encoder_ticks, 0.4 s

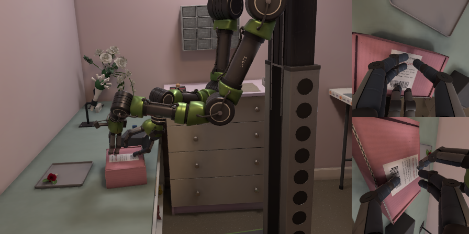R joints -35 3 101 -7 -93 34, 543 4 110, 79 0 -61, 61 0 79, 36, tips 0 -30 147, 12 24 147, -12 24 147. L joints -14 18 83 42 -72 108, 618 -1 108, 20 -14 -97, 17 -97 17, 9, tips 0 14 145, 12 -12 146, -12 -13 147. Torso joints 652. Base. Camera 552 1369 614, -14 -95 -27, -99 15 -5
1655,2077,3194,1967,992,2429,36,0,-30,147,12,24,147,-12,24,147,1884,2250,2990,2530,1232,3281,9,0,14,145,12,-12,146,-12,-13,147,652,0,0,2048

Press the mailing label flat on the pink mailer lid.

1679,2011,3338,2026,938,2476,51,0,-35,146,12,33,147,-12,33,147,1942,2159,3188,2567,1150,3216,50,0,35,145,12,-33,146,-12,-33,146,652,0,0,2048
